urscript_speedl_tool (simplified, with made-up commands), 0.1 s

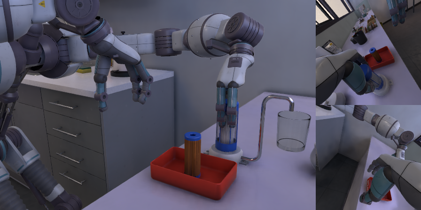R -94 176 664, -1 100 0, 73 0 69, 85, tips 21 5 154, 30 111 155, 6 111 155. L 183 243 711, 0 100 -1, 36 1 93, 48, tips 21 -23 153, 30 -92 156, 5 -89 155. Camera 367, -1 28 96, 100 2 0

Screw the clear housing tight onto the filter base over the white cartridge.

right: speedl(in_tool([0.000, 0.000, 0.000, 0.00, 0.00, 0.00]), a=5)
right: rq_move(72)
right: set_thumb([0.000, 0.000, 0.000])
right: set_index([0.000, 0.000, 0.000])
right: set_middle([0.000, 0.000, 0.000])
left: speedl(in_tool([0.000, 0.000, 0.000, -0.02, 0.03, 0.06]), a=5)
left: rq_move(154)
left: set_thumb([0.000, 0.000, 0.000])
left: set_index([0.000, 0.000, 0.000])
left: set_middle([-0.002, -0.012, -0.006])
